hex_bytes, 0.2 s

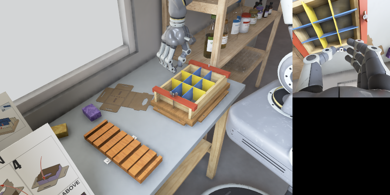R 94 503 852, -4 100 -3, -86 -5 -51, 32, tips 0 -28 176, 30 25 178, 0 28 179, -30 25 178. Camera 675, -4 62 78, 100 6 0

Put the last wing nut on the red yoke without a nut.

82D59B7C880D7EF819E33800800800800800800800800800800800800
